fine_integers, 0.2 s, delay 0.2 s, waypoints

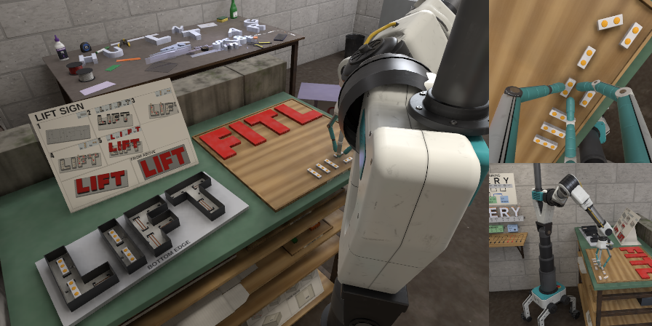R 48 -617 888, 0 0 -100, -78 62 0, 21, tips 0 -17 200, 15 9 200, -14 8 200. Base. Camera 98 352 1549, 23 -76 -60, -96 -27 -3
4771,-61693,88827,-13595,28292,0,2146,0,-1716,19956,1526,884,19975,-1440,824,19980,0,0,0

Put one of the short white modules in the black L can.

4737,-61728,88307,-13725,28249,-29,2151,0,-1689,19970,1498,856,19980,-1466,831,19985,-2,20,5
